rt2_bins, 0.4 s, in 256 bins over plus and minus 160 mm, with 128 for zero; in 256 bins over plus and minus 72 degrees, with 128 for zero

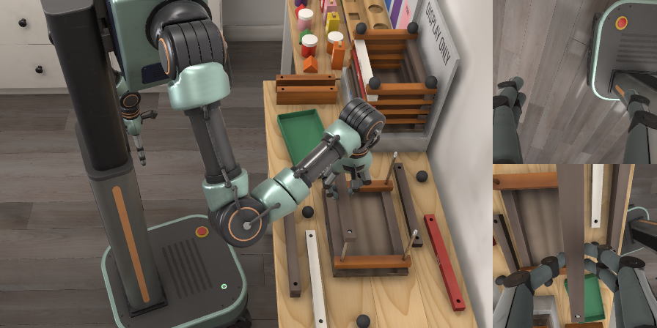R 371 -349 974, -2 2 -100, -94 33 3, 18, tips 0 -18 145, 12 17 146, -12 17 146. L -1 300 597, 0 0 -100, 0 -100 0, 126, tips 0 75 145, 12 -74 147, -12 -74 147. Base. Camera -138 -1020 2044, 24 59 -77, 93 -36 1

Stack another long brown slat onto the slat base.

0 128 128 115 129 127 128 250 128 128 128 128 128 128 128 128 128 128 128 128 128 128 128 0 128 128 128 128 128 128 128 128 128 128 128 128
